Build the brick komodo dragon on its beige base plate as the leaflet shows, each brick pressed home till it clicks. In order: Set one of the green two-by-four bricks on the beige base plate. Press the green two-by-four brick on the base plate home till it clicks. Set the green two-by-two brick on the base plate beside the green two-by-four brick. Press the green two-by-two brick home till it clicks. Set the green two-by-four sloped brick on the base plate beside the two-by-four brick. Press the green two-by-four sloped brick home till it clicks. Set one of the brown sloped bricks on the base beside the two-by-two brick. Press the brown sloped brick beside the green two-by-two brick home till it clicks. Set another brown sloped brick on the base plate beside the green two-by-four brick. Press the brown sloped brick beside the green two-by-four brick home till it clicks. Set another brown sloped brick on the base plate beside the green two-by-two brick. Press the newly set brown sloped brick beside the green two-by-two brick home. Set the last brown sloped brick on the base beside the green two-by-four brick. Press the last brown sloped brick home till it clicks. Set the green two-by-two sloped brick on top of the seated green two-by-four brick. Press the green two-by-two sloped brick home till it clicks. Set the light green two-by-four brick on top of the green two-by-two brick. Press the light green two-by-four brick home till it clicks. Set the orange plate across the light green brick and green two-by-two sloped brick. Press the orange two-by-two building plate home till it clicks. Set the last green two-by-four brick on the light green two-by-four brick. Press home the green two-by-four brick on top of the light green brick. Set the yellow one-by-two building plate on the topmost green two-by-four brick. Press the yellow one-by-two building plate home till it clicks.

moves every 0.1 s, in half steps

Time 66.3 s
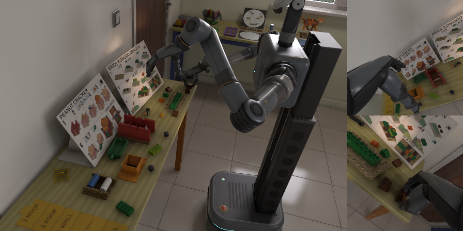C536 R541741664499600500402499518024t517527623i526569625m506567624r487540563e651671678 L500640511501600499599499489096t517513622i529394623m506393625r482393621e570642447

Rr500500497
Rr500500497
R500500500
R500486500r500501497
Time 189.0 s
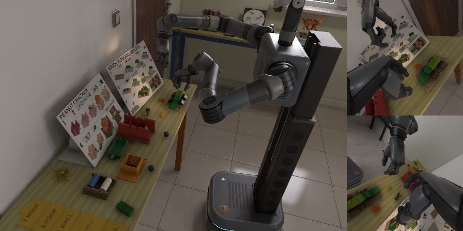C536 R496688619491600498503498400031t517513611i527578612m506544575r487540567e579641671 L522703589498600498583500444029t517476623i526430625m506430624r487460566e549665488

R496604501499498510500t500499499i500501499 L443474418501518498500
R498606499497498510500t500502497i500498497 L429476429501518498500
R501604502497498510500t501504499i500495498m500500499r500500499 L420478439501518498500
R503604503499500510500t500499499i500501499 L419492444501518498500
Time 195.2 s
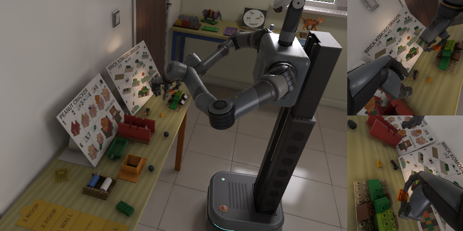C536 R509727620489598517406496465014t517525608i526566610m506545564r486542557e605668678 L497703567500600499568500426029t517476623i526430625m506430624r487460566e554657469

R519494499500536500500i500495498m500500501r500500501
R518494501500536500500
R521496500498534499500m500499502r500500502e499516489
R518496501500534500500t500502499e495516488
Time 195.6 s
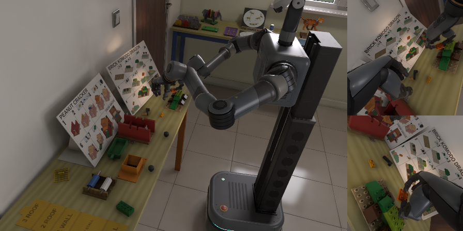C536 R513725620494598518400496491014t517525608i526566610m506545565r487542558e606673676 L497703567500600499568500426029t517476623i526430625m506430624r487460566e554657469

R518498501501536498500e494520486
R521500500501536498500r500499501
R521500500500534500500t501503499
R520504502500534500500
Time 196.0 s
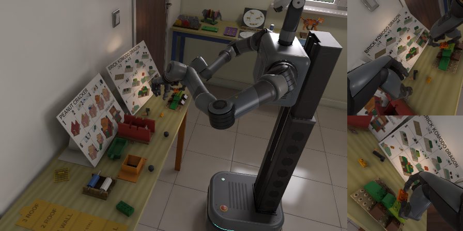C536 R518725620499598519402496518014t517524608i526566609m506544566r487542559e605677673 L497703567500600499568500426029t517476623i526430625m506430624r487460566e554657469

R516508503500536500500
R512514502500534500500
R508518500500524500500
R502518499500514500500
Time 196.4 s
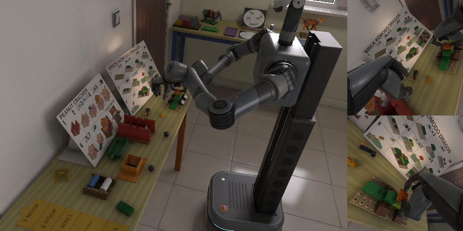C536 R521728620504598518409496541014t517524608i526566609m506544566r487541559e604683668 L497703567500600499568500426029t517476623i526430625m506430624r487460566e554657469

R500512500500508500500m500500501
hold
hold
hold
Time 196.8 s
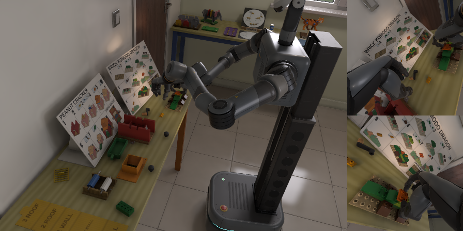C536 R521729620504598518410496544014t517524608i526566609m506544567r487541559e604684667 L497703567500600499568500426029t517476623i526430625m506430624r487460566e554657469

R499502502496498499500
R497506503492496498500
R499508504
R499508502
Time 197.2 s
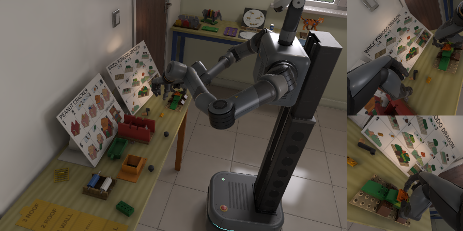C536 R520731621505599515410498543014t517524608i526566609m506544567r487541559e605684668 L497703567500600499568500426029t517476623i526430625m506430624r487460566e554657469

R500506500
R501506498
R501510498
R500512500
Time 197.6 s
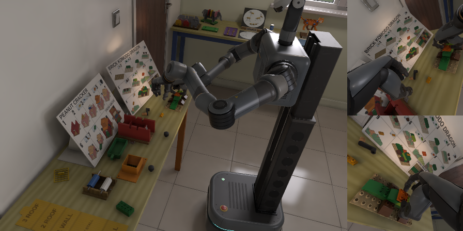C536 R520733621505599515410498543014t517524608i526566609m506544567r487541559e605684668 L497703567500600499568500426029t517476623i526430625m506430624r487460566e554657469

hold
hold
hold
hold
R499502502498498501500m500500499
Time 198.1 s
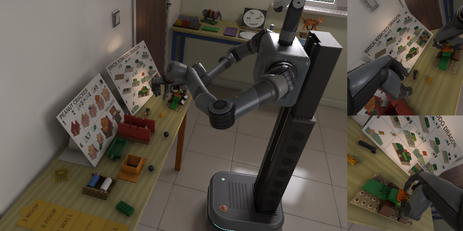C536 R520733621505599515409498542014t517524608i526566609m506544567r487541559e605685668 L497703567500600499568500426029t517476623i526430625m506430624r487460566e554657469

Rt500503498r500500499
R499502502498496501500t500504498i500494497r500501499e502492509
R499502504t500503498i500495497m500501499r500501498
R498500501500502500500t500504498i499494497
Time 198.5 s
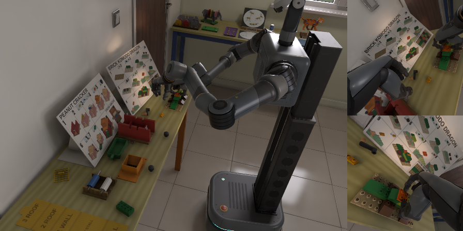C536 R520733621504599513409498541014t517525608i526566609m506545565r487542558e606683669 L497703567500600499568500426029t517476623i526430625m506430624r487460566e554657469

R499500498500506500500t500505498i499493497m500501498
R501500496500500500500t500502499i499495498m500500499
R505500497500494500500t501502499m500499501r500500501
R504500499500498500500
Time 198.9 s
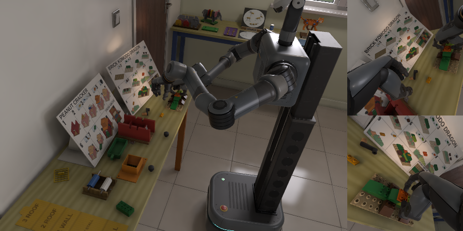C536 R521733621504599513409498541014t517525608i526566609m506544565r487542558e606684669 L497703567500600499568500426029t517476623i526430625m506430624r487460566e554657469

R503502503500506500500r500499502
R499502504500504500500
R497502503500498500500
R498502501t501503499
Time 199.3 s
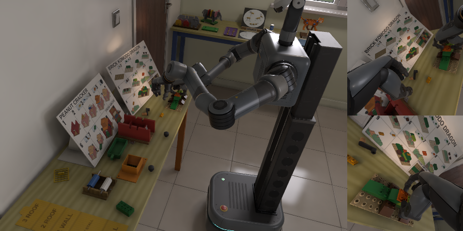C536 R520733621504599513409498542014t517524608i526566609m506544566r487541559e606684669 L497703567500600499568500426029t517476623i526430625m506430624r487460566e554657469

Rt501504498i500494497r500501499
R501504498t501505498i500493497m500501499r500501498
R501506498
R500508500t501506498i499492497m500501498
Rr500500499 L500500500
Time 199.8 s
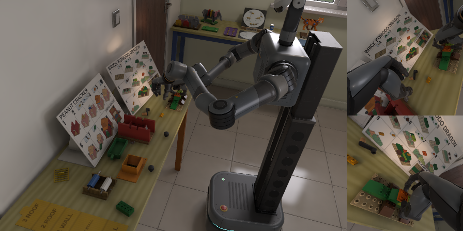C536 R520733621504599513409498542015t517525608i526566609m506545564r486542557e606684669 L497703567500600499568500426029t517476623i526430625m506430624r487460566e554657469

R500508500
hold
Rt501507498
hold
hold
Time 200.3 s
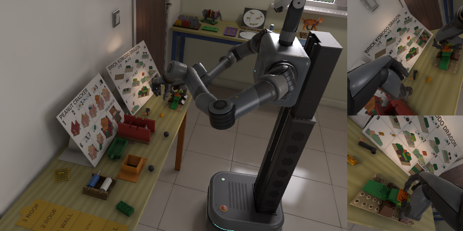C536 R520733621504599513409498542015t517525608i526566609m506545563r486542557e606684669 L497703567500600499568500426029t517476623i526430625m506430624r487460566e554657469

R500504500
R500500500t501505498i499494497
Rt501502499i500498499
Rt500499500i500501500
Rt500498500
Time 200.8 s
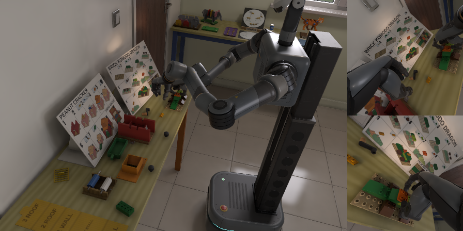C536 R520733621504599513409498542015t517524608i526566609m506545563r486542557e606684669 L497703567500600499568500426029t517476623i526430625m506430624r487460566e554657469

Rt500497500i500502500
Rt500497500i500503500
Rt500496500i500506500m500499502r500499502
Rt500498500m500499505r500499505
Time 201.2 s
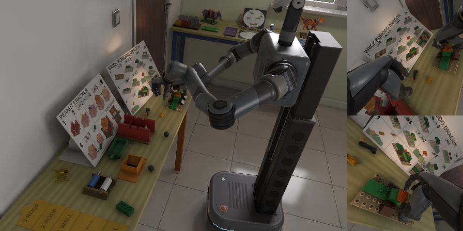C536 R520733621504599513409498542021t517520608i526571609m506545565r487542558e606684669 L497703567500600499568500426029t517476623i526430625m506430624r487460566e554657469

Rm500500506r500498506
Rm500500506r500499506
R501498498m500500505r500499505
R501492498m500499505
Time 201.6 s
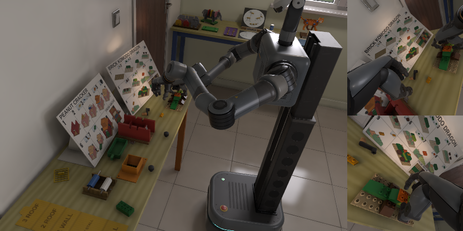C536 R520733621504599513409498542022t517520608i526573609m506544572r487540565e606684669 L497703567500600499568500426029t517476623i526430625m506430624r487460566e554657469

R501484498
R502484501493500502500
R502486501487498502500t501503499i500497500r500500501
R502490501484498504500t501509500i499492500
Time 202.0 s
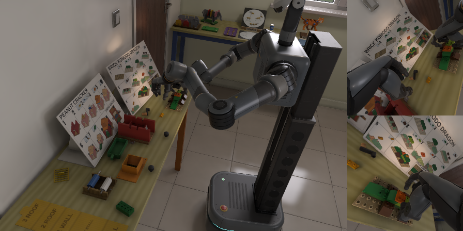C536 R521730620503600507409500541019t517521608i526571609m506544575r487540567e608683670 L497703567500600499568500426029t517476623i526430625m506430624r487460566e554657469

R502496501482498505500t501507500i500496500
R502498501486498504500t500502499i500498499m500500499r500500499
R500498500t500497500i500498500m500501500r500501500
Rt500502500i500495500
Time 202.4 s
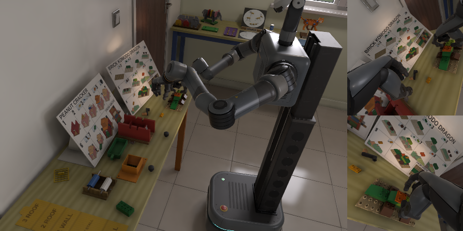C536 R521729620500600499408501540014t517525608i526566609m506544574r487540567e611682672 L497703567500600499568500426029t517476623i526430625m506430624r487460566e554657469

Rt500502500m500500501
Rt500504500i500495500
Rt500503500i500495500r500499500
Rt500503500i500495500
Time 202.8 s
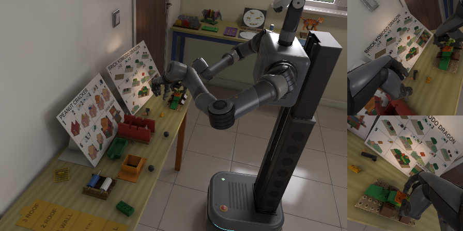C536 R521729620500600499408501540006t518529608i525560609m506544575r487540567e611682672 L497703567500600499568500426029t517476623i526430625m506430624r487460566e554657469

Rt500503500i500495500
Rt500503500i500495500
Rt500503500i500495500
Rt500504500i500495500
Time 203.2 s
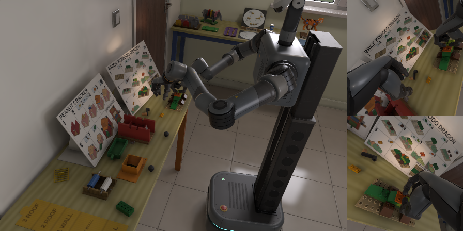C536 R521729620500600499408501540000t518533608i525553609m506544575r487540567e611682672 L497703567500600499568500426029t517476623i526430625m506430624r487460566e554657469

Rt500504500i500496500
Rt500505500
R500502500t500505500
R500512500t500505500
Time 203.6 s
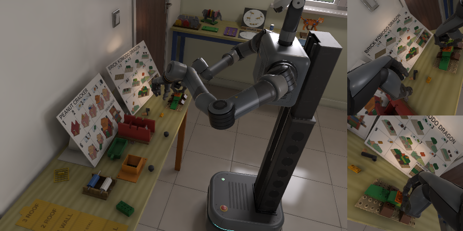C536 R520730620500600499408500540000t517538608i524551609m506544575r487540567e611682672 L497703567500600499568500426029t517476623i526430625m506430624r487460566e554657469

R500522500t500505500e500500500
R502524501t500502498i500497498m500500499r500500499
R502526501t501503498i500496498m500500497r500500498
R502530501t501505497i500494497r500500497
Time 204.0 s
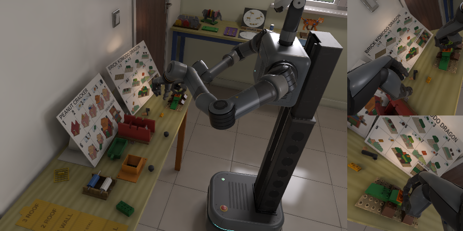C536 R520733620499600499408499540000t517539606i524550607m506544573r487540565e611682672 L498703567500600499568500426029t517476623i526430625m506430624r487460566e554657469

R502534501t501506497i499494497m500500497r500500497
R504534501t501506498m500500497r500500497
R504532501m500500497r500500497
R504520501m500500497r500500497
